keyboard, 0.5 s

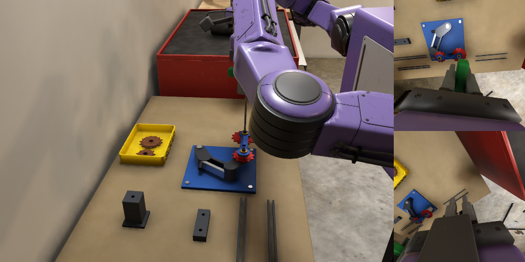R 111 321 947, 0 100 0, 58 0 81, 17. L 98 320 720, 0 100 1, 41 0 91, 22. Base. Camera 506, -2 51 86, 100 3 0

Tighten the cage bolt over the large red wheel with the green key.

L> e8 x22
